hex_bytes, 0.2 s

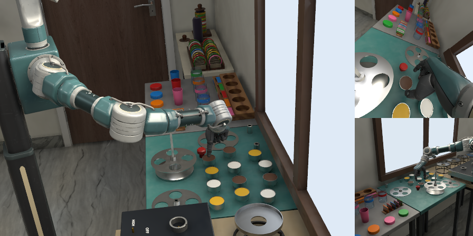R 43 873 1452, -17 98 3, 18 0 98, 40, tips 15 9 125, 15 85 126, 6 43 74, -10 40 66, -22 39 60. Base. Camera 1745, -4 46 89, 100 9 0

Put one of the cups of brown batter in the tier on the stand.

7FF7F38CD8077E880295D800800800800800800800800800800800800800800800800800800
